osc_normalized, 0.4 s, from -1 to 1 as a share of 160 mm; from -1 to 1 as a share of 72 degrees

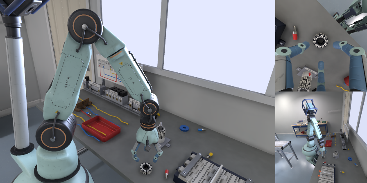R 232 -214 79, 0 1 -100, -13 99 1, 68, tips 0 -42 147, 36 21 147, -37 21 146. Base. Camera -276 -576 655, 71 58 -40, 64 -77 2

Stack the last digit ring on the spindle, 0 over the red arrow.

[-0.007, -0.005, -0.141, 0.000, 0.000, 0.000, 0.04, 0.000, 0.000, 0.000, 0.000, 0.000, 0.000, 0.000, 0.000, 0.000, 0.000, 0.000, 0.000]
